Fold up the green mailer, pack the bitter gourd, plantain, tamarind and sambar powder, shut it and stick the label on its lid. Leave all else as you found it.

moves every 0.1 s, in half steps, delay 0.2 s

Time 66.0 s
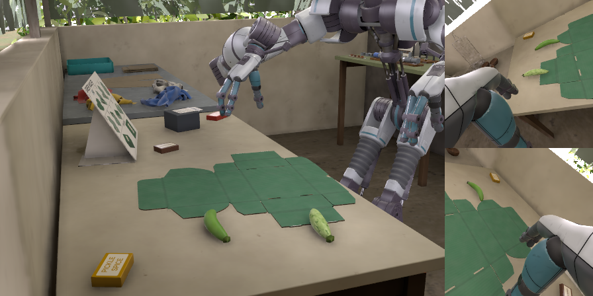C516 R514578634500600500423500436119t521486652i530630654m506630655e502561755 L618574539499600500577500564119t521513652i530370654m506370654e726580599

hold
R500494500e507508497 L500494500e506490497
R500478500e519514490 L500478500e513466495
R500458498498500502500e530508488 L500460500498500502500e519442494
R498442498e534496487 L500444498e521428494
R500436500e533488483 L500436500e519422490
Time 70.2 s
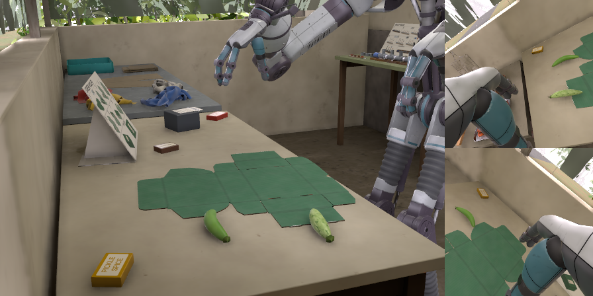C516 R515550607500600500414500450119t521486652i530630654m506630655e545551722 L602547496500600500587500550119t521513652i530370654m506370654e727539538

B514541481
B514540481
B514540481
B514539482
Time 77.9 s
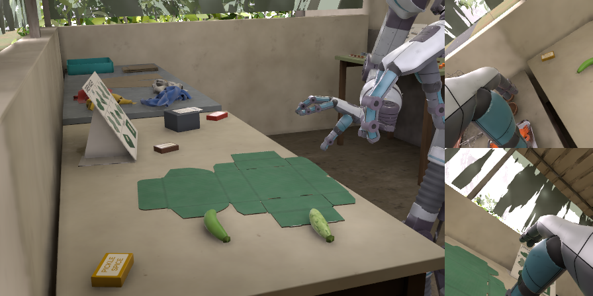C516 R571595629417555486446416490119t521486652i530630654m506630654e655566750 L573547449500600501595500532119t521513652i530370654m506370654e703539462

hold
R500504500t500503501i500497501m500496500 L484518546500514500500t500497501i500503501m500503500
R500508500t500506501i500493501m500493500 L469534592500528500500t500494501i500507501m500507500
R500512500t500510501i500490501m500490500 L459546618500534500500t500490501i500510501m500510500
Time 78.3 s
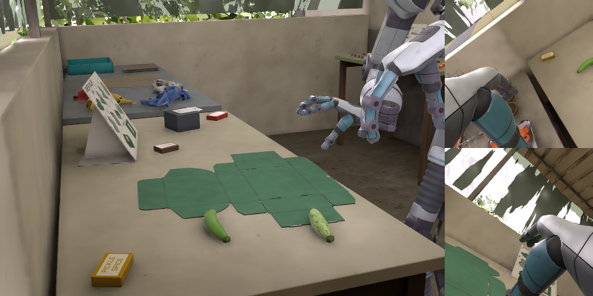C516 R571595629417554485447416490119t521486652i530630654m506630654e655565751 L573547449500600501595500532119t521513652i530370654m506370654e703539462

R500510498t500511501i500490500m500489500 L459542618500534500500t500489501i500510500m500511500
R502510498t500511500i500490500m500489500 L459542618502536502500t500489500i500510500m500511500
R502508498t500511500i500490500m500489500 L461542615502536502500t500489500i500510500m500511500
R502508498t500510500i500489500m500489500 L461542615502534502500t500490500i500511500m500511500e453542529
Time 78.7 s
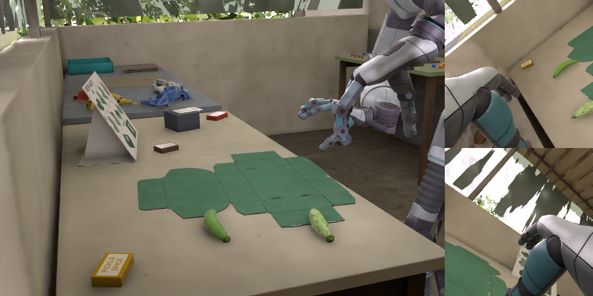C516 R571597629417554485447416490103t522496653i530619655m506620654e656566750 L566555470500600500599500511103t522504653i530381655m506380654e697544465

R500510498t500510500i500489500m500489500 L459544616500534502500t500490500i500511500m500511500e447544532
R500510500t500511500i500490500m500489500 L459544616500534502500t500489500i500510500m500511500e445540533
R500510500t500505500i500498500m500499500 L461544615502534500500t500495500i500502500m500501500e443536533
R502508498t500498500i500500499m500499500 L461540615502534500500t500502500i500500499m500501500e442534538
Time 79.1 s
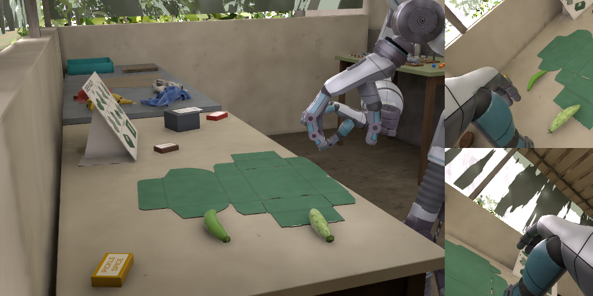C516 R572599628417554485447416490077t522509653i530606655m506606654e656567749 L558564493499600500599501486077t522491654i530394655m506393654e688552471

R502510498t500499500i500498500m500498500 L461542615502536502500t500501500i500502500m500502500e440534540
R500510500t500503500 L461542615502536502500t500497500e439534542
R500510500t500508499i500495500m500498499 L461546615502534500500t500492499i500505500m500502499
R500508498t500501500i500499500m500499500 L459542616500534502500t500499500i500501500m500501500
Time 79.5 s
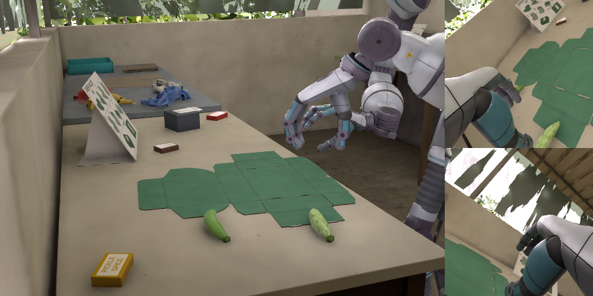C516 R572601628417554485447416490069t522512654i530602654m506602654e656567748 L550572517499600500593501462070t522488654i530398654m506398654e675559478

R502510498t500501500 L459540614500534502500t500499500
R502510498 L461542615502534502500
R502508500 L461542615502534502500
R500508500 L461544615502534502500
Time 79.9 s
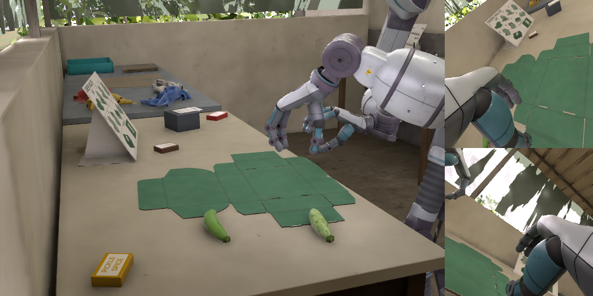C516 R572603628417554485447416490062t522516653i530599655m506600654e657568748 L542581541500600501580501440062t522484653i530401655m506400654e661565488

R500510498498500498500 L461542613500534502500
R502510498 L461542615500534500500
R502510498 L463544613500534500500
R502510500 L466552600502532502500
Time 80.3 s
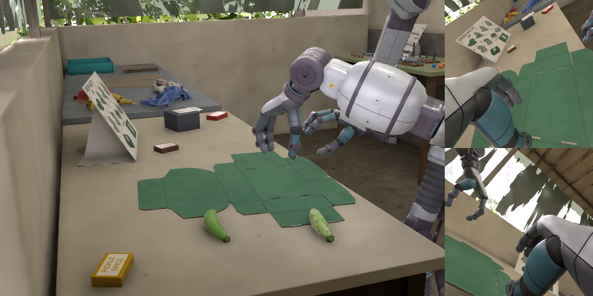C516 R572605628418555485446416490062t522517653i530599655m506600654e657569747 L534590565499600501563501422062t522483653i530401655m506400654e647569499

R500508500 L473566583502528502500
R502508498 L484588554500516502500
R502508498 L492596530500506502500
R502506498 L500568510
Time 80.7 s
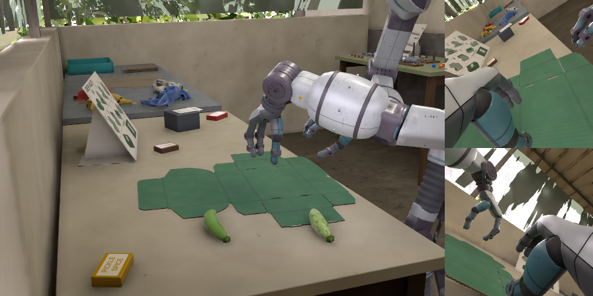C516 R572607627418555485446416491062t522517653i530599655m506600654e657569746 L527601586500600501544501410062t522483653i530401655m506400654e634570512

L500526500
hold
hold
hold
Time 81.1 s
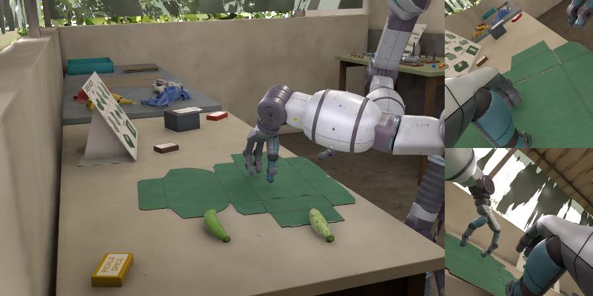C516 R572608627418555485446416491062t522517653i530599655m506600654e657570746 L525615590499600502541502409062t522483653i530401655m506400654e634573517

hold
R504522499 L500508498
R506540501 L500516498
R504546499 L500520500
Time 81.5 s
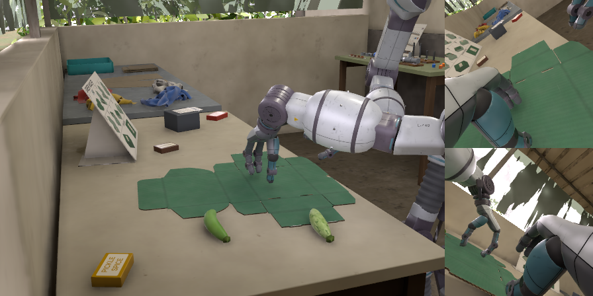C516 R572608627418555485446416491062t522517653i530599655m506600654e658570746 L525615590499600502541502409062t522483653i530401655m506400654e635573517

R498536498 L500518500
R496534499 L500518500
R496532501 L500522500
R496520499 L502524500t499500500
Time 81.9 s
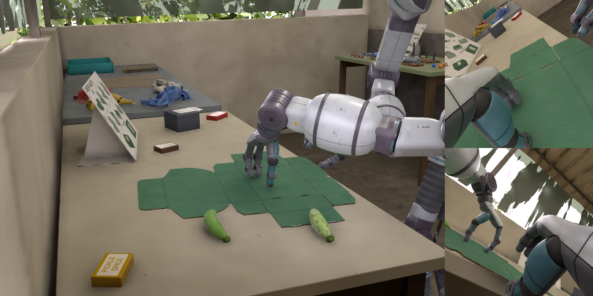C516 R573617627418554485446416491062t522517653i530599655m506600654e658572744 L525618590499600501541502409062t522483653i530401655m506400654e635574518

R496508499
Lt499499500
hold
hold
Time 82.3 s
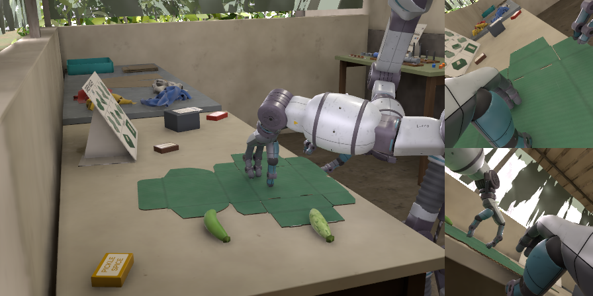C516 R573620627418555485446416491062t522517653i530599655m506600654e659573742 L525618590500600500541501409063t522484653i530401655m506400654e634573518

hold
R494498499 Lm500501500
R494496499
Lt499498501i501500500
R496498499
hold
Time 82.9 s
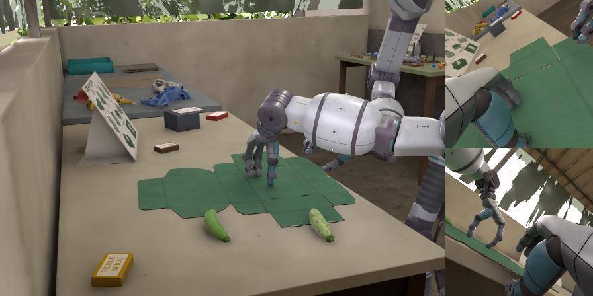C516 R573620627418555485446416491062t522517653i530599655m506600654e658573742 L525618590500600501542501409063t521484653i529401655m506400654e634574518

hold
L502528498
L502532498
L502536498
L502538498t499498500
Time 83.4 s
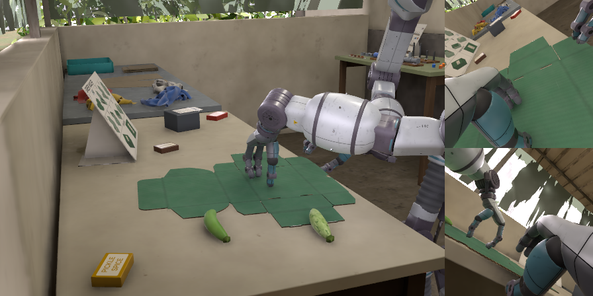C516 R573620627418555485446416491062t522517653i530599655m506600654e658573742 L525618590500600500542500409062t522484654i530401654m506401654e634574518

L502540498
Li500499501
Lt499497500
Lm500499501
R491500498
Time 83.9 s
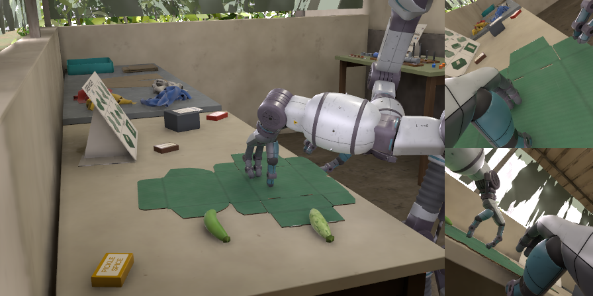C516 R573620627418555485446416491062t522517653i530599655m506600654e658573742 L525618590500600500542500409062t521484653i530402654m506402654e634573518

R479500496 Li500498500m500499500
R468498494 Lt499496500
R468496494
R477496496 Li500498500
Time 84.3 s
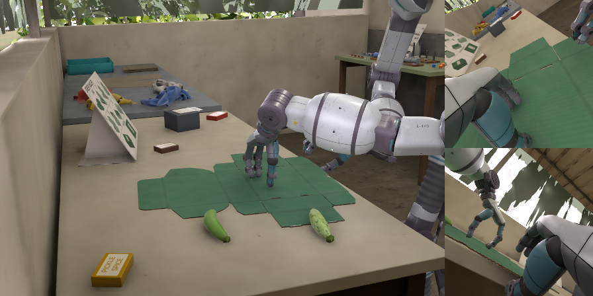C516 R572620627418555485446416491062t522517653i530599655m506600654e658573742 L525618590500600501541501409062t521484653i530402655m506401655e634574518

R487490496
R489484498 Lt499496500
R492478500t500503500
R492476500t500504500
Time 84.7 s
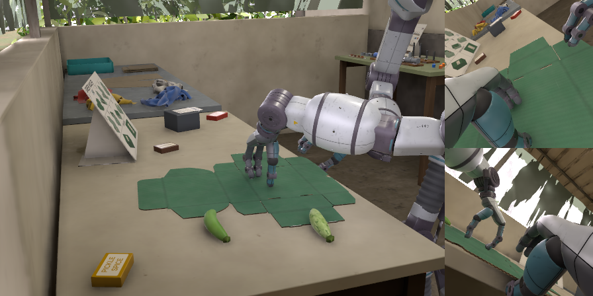C516 R568619626418555485446416491064t521514653i530599655m506600654e656574741 L525618590500600500541500409063t521484653i530401654m506401654e634574518

R492474500t500505500e491494508
R489474498t500506500e489494506 Lt499495501
R484478499t501508500
R479484498 Li500498501
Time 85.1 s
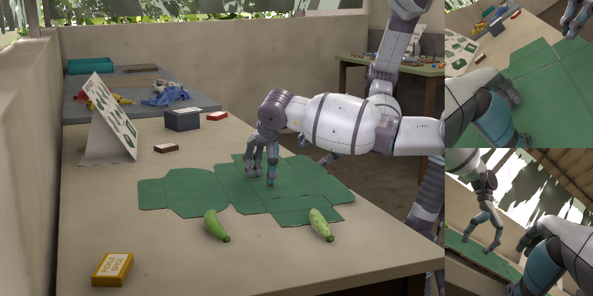C516 R568614626418555485446417491066t521512653i530599655m506600654e656573743 L525618590500600500541500409063t521484653i530401654m506401654e634574518

R475490497t501511499
R471490495t501515499 Lm500499501
R460478495502500498500t501519499 Lt499495500i500498501m500500501
R450464493502502491500t502524499 Lm500501500
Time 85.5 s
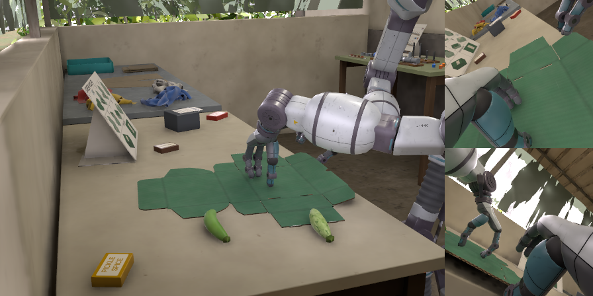C516 R566611625418556485445417490072t521506653i530599655m506600654e654572743 L525618590500600500541500409062t521484654i530401655m506400654e634573518

R435454490502502487500t502528499
R437466488503500481500t501507500i500498500m500498500e460500495
R435476482504500477500t500495501i500495500m500495500e451504489 Li500497500e516516511
R432484476504500479500t500492501e447510480 Lt499496499
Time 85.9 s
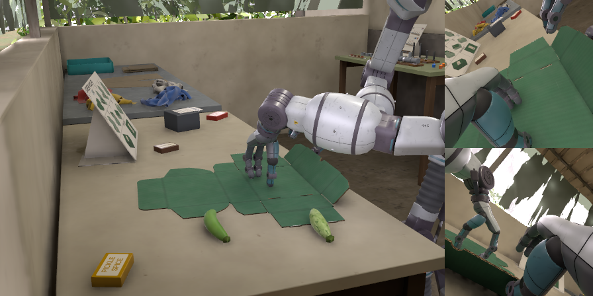C516 R559605624422561486440421489060t521518653i530599655m506599654e651572743 L525618590499600500541501409062t522483654i530401655m506401655e634573518

R432492474501500485500t501495500i500495500m500495500e452516473
R428498475t502499500i500495500m500495500e458518469 Lt499495499i500497500
R432516474i500495500m500495500e465520466
R436532474i500495500m500495500 Lm500499500
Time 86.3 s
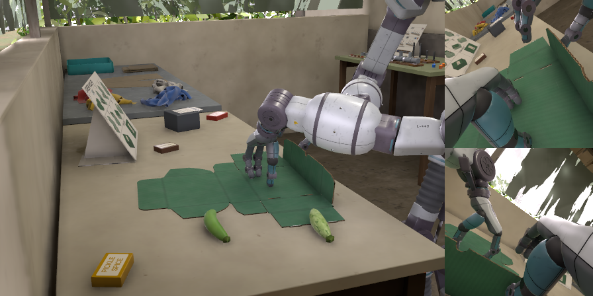C516 R547601621432572488429430488064t518510653i530594655m506594654e641573740 L525618590499600501541501409062t522484653i530401655m506401654e634574519

R445552476i500495500m500495500
R455560478t504506501i500499500m500499500
R467558486t507515501i500494499m500498499 Lt499495501
R475544495t509523500i500488497m500494498 Li501499500
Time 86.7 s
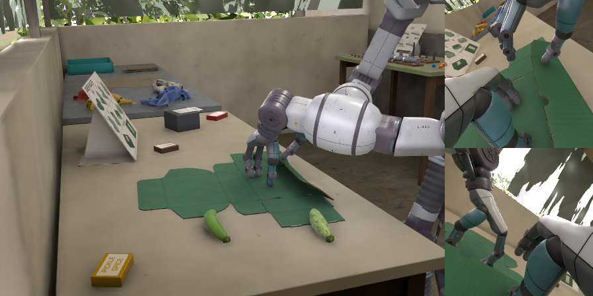C516 R537604616433573488428431487061t515507652i530588655m506588654e635577733 L525618590499600501541501409062t521483652i529400655m506400654e635574519

R501514504t511526498i500483496m500490498e515500505 Lt504496501
R528484509496500511500t511523498i500487497m500491498e526494519 Lt506496501i502500500
R546470507t508519497e535492524 Lt506496501i501500500
R559480511t503509499i500499500m500499500e539492521 Lt505495501
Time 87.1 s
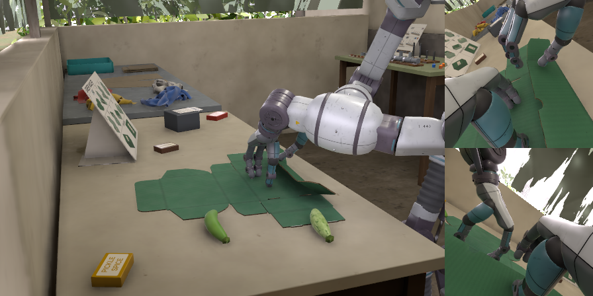C516 R539608616435576489426434486032t514527651i530576652m506582653e635578733 L525618590499600500542501409063t517483653i529399654m506400654e635574519

R557492510t500489504i500515504m500508503e538492517 Lt505495501i499500500
R549506509t500484505e535494514 Lt506495501m500501500
R529510505t500482505e524496508
R509508502t500494501e509500502 Li499501501
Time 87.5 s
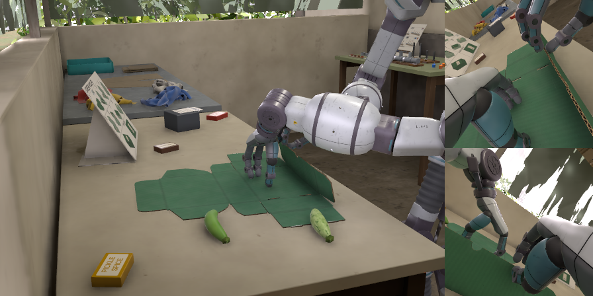C516 R550603617432572487429431487013t522542650i530573652m506579653e642576737 L525618590499600500541500409063t519483653i531399654m506400654e634574519

Rt500501499 Lt507494501
Rt500504499 Lt507494500
Lt508494500i499501500
Rt500503500
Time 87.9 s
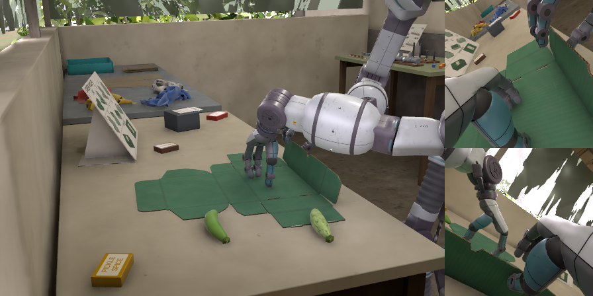C516 R554604618432572487429431487037t522527654i530585655m506585655e645575738 L525618590499600500541500409063t519484654i530400655m506401654e634574519

R496506499 Lt508494500i499502500
R496508499t500503499
R496508501t500503499 Lt509494500i498502500
Li498503500
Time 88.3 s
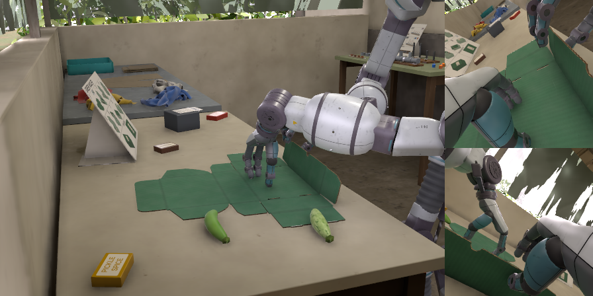C516 R554604618432572487429431487035t522529654i530585655m506585655e645575738 L525618590499600500540500408063t520484653i530400655m506401654e634574519

Rt499502500
Rt499501500 Lt510494500
R491504498502500491500 L504534499
R479504496507498470500 L506518499t510493500
